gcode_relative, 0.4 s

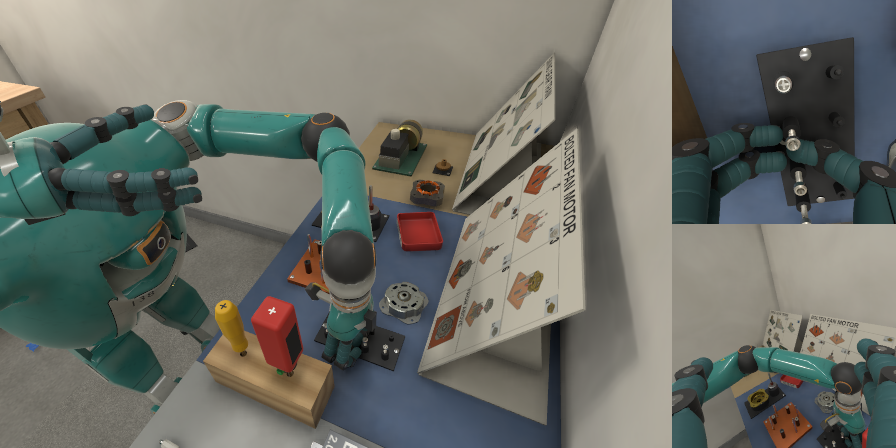R 386 -55 1213, 53 84 -9, 83 -54 -16, 126, tips 0 -75 146, 12 74 147, -12 74 147. L 563 14 807, 0 0 -100, 23 97 0, 1, tips 0 11 130, 12 -9 131, -12 -5 129. Base. Camera 697 -286 1387, -33 68 -66, 92 39 -6

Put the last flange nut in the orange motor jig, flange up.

T2 G91 G1 X-3.3 Y2.7 Z44.7 A0.0 B0.0 C0.0 S0.2
